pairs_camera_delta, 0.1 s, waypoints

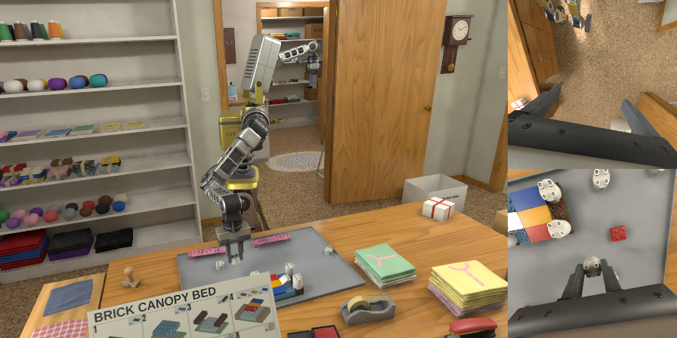R -66 310 1160, 4 93 35, -94 15 -29, 31. L 336 -481 1891, 5 94 35, -1 -35 94, 110. Base. Camera 795, -4 -94 -35

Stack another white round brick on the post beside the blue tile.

R: position x=+57 y=+14 z=-75 rotation rx=-0.3 ry=-1.2 rz=-0.7 grip=-8 | L: position x=+0 y=+0 z=+0 | base forward=+0 left=+0 turn_left=+0.0
